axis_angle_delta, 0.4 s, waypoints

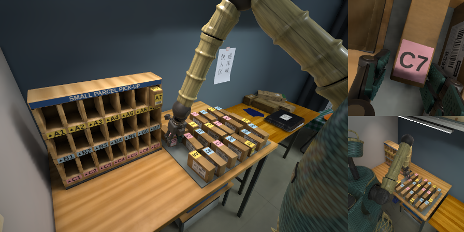R 710 -162 53, 24 -9 -97, -34 -94 1, 60. Base. Camera 272 433 649, 51 -69 -51, -79 -61 4

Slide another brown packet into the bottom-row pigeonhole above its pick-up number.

position: -0.1 0.0 -0.4; rotation: 0.42 0.44 -0.80 0.6; gripper: 4.1
base: 0.0 0.0 0.1
